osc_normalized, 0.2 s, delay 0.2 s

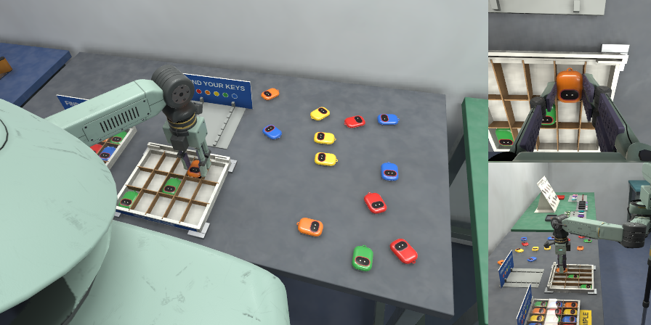R 640 159 41, 0 0 -100, 1 -100 0, 39. Base. Camera 117 -201 736, 60 26 -75, 30 -95 -9

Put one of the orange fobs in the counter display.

[-0.002, -0.001, -0.002, 0.000, 0.000, 0.000, 0.44, 0.000, 0.000, 0.000]
